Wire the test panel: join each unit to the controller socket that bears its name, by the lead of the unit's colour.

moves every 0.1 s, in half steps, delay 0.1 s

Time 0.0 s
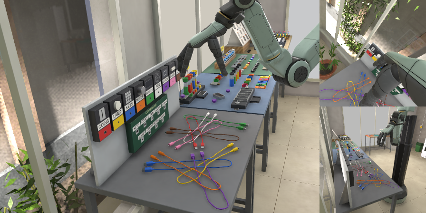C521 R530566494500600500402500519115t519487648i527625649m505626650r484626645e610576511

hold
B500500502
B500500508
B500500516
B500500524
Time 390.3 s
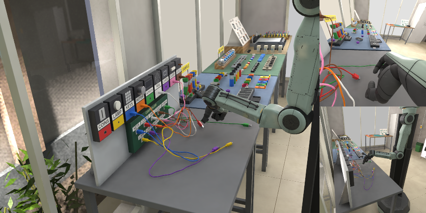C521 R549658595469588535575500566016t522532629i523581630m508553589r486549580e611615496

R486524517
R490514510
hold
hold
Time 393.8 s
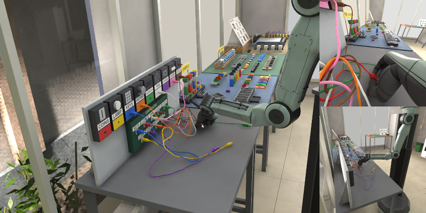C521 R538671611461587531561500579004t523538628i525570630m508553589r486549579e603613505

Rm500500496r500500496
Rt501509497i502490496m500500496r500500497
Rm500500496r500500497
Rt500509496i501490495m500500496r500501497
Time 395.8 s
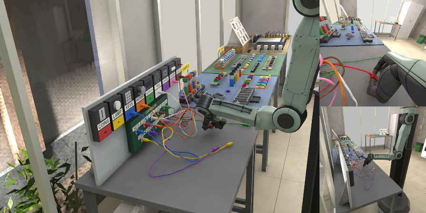C521 R548666587479589540589500546003t522539628i524569631m508554576r486552568e605614498

R482504432497522500500
R479504437497514500500
R476504439
R473504442497500500500
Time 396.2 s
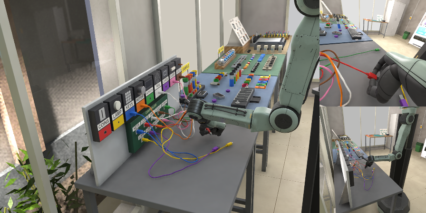C521 R545666575485589542594500534003t522539628i524568630m508554576r486552568e603614498

R471506443497498500500
R471506446497498500500t501509498i502492496
R472506448497498500500
R476504455497496500500
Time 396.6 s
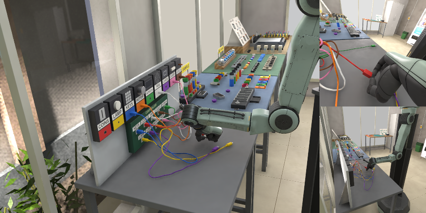C521 R538667561486590541594499534000t523545626i526562627m508554576r486552568e600613496

R481500471t500506498i500495499
R490500485t499498503i498503504m500499514r500497512
Rt500501502i499501503
Rt500503501
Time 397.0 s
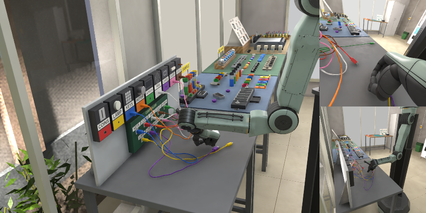C521 R535668555485590540593500535000t522546628i525563630m508552584r486549575e599613495

R500500500t500501500
R500496500499498498500t500499500i500501500
R501490502496494498500t500494500i499506500
R505482506493488498500t500489502i498513500
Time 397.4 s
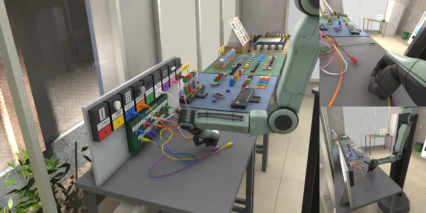C521 R535667555485591539593499536000t522546629i525564631m508553590r486549580e599613495

R508470509488480495500t500488501i498515500
R509464514485468491500t501491500
R508466516486456493500t500496499
R507468518489446493500t500499499
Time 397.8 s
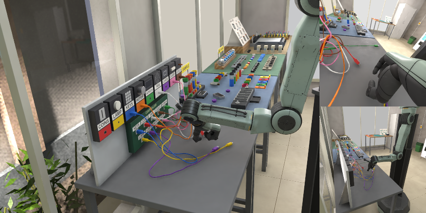C521 R536661557483595527584500555014t522533630i523580631m508553590r486549580e605614494

R508472519494436492500
R508476522498434494500
R507478521498436494500
R505478519498436494500
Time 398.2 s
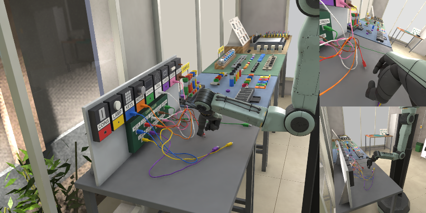C521 R537655560479597514554500584014t522533629i523580631m508553590r486549580e615615491

R504480520499440496500
R504480520499444496500
R502482519501444494500
R502484519502446496500
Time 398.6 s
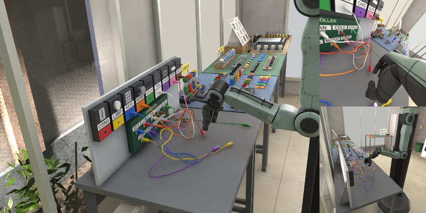C521 R539651564480598501511501599014t522533629i523580631m508553590r486549580e622615487

R505484519502446496500
R505486519502446493500
R504490520503448495500
R504496520503448495500
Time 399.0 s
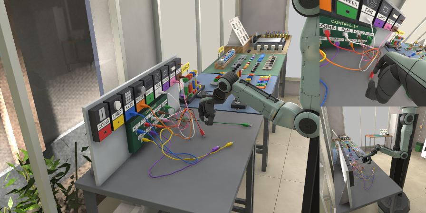C521 R540647568486599495469500595014t522533629i523580631m508553590r486549580e621615486

R504502520503446495500
R504508520503444495500
R504514520505444496500
R502516519505442496500
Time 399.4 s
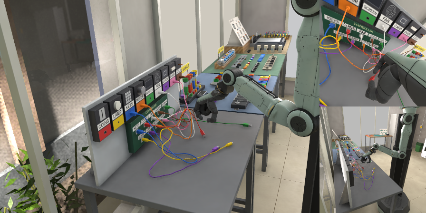C521 R541648572492599493433500574014t522533629i523580631m508553590r486549580e617615490

R502520519506440495500
R502522519507438496500
R502522519506436498500
R501524520507436499500
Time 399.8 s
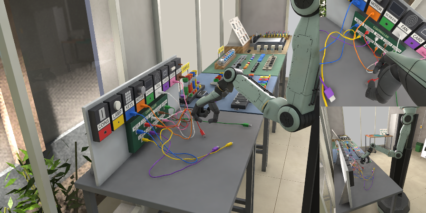C521 R541652577498600495407500537014t522533629i523580631m508553590r486549580e612614499

R498526523507436499500
R492526522504444499500
R485524520503458500500
R484520516500472500500
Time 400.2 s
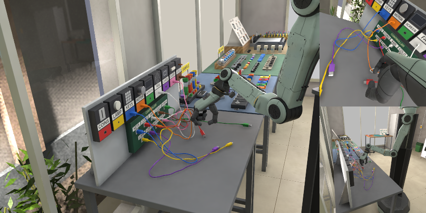C521 R540658582500600500401500486014t522533629i523580631m508553590r486549580e605611516

R490514510500482500500
R494506505
R498500501500498500500
hold
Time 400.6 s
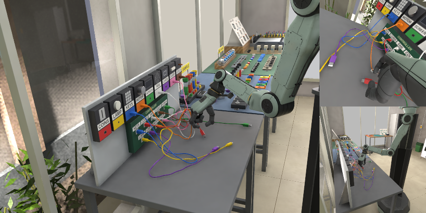C521 R538661584500600500403500475014t522533629i523580631m508553590r486549580e603610520

hold
R500502503500498503500t500501500i500499500
R498504507499494508500
R496506511499492514500t501504498i501496498m500500498r500500499
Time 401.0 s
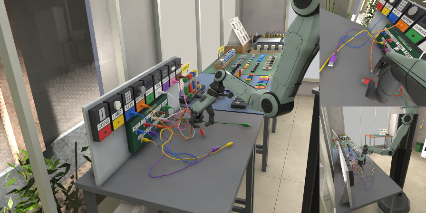C521 R538661585498600500404498473014t522533629i523580631m508553590r486549580e603609521

R494508515498488520500t500501500i500499500m499500500r501500500
R494508518497486521500t500503499i500497499m500500499r500500499
R497510518495486522500t500506498i501494498m500500496r500500496
R497514515496488517500t500499500i500500501m500500501r500500501
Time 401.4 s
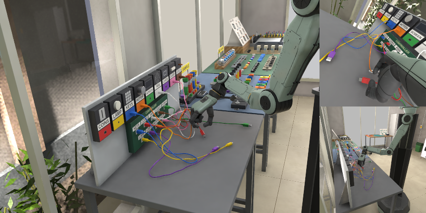C521 R536663587486599497407486465010t522536628i523578630m508553589r487549579e603608525

R498520510496492511500t500501500i500498500m500500501r500500501
R498520504498496507500t500497502i500503502m500500502r500500503
R498520501m500500501r500500501
R499514498
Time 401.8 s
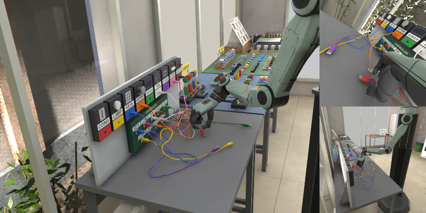C521 R535667590476597493412475460008t522537628i524576631m508552589r487549580e602605531

R499508498
R500504500
hold
hold
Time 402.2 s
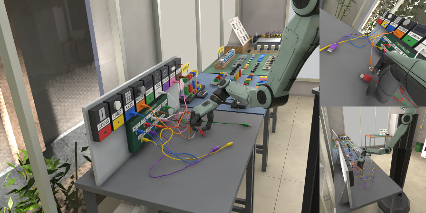C521 R535669590476597493412476460010t522536629i524577631m508552589r487549580e602605531

hold
R501504504504500502500
R500506510508502504500
R500506510511502504500
R500506510511502504500
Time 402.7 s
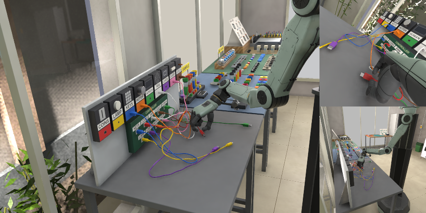C521 R535670591475597496412476460010t522536629i524577631m508552589r487549580e603606531

hold
hold
hold
R499500506t500501500i500498500
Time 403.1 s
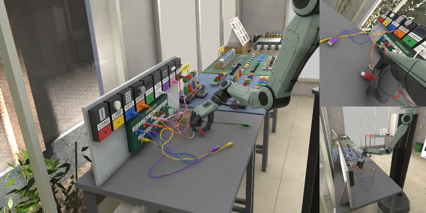C521 R535670592473596501412476459010t522536629i524577631m508552589r487549580e603606529

R499500508t500505500i500495500
Ri500494500
Ri501494500
Rt500500499i500497498
